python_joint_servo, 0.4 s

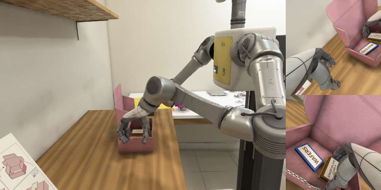R joints 40 21 -69 110 8 -96 84, 553 6 34, 0 0 -100, 100 -6 0, 86, tips 10 0 134, 25 102 135, 7 102 135, -11 103 131. L joints 19 60 -28 129 44 -71 35, 559 297 134, -1 0 -100, -94 35 1, 54, tips 13 -16 134, 25 -86 136, 6 -86 136, -11 -86 131. Torso joints 795. Base. Camera 526 1009 489, -1 -97 -25, -100 2 -5
right.servo_j([0.697, 0.375, -1.197, 1.924, 0.132, -1.674, 1.465])
right.gripper.move(0.086)
right.move_thumb(0.010, 0.000, 0.134)
right.move_index(0.025, 0.102, 0.135)
right.move_middle(0.007, 0.102, 0.135)
right.move_ring(-0.011, 0.103, 0.131)
left.servo_j([0.340, 1.055, -0.493, 2.256, 0.766, -1.238, 0.607])
left.gripper.move(0.054)
left.move_thumb(0.013, -0.016, 0.134)
left.move_index(0.025, -0.086, 0.136)
left.move_middle(0.006, -0.086, 0.136)
left.move_ring(-0.011, -0.086, 0.131)
torso.move(0.795)
base.move(0.000, 0.000, 0.000)

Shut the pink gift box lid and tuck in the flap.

right.servo_j([0.700, 0.376, -1.192, 1.931, 0.136, -1.680, 1.462])
right.move_thumb(0.010, -0.001, 0.134)
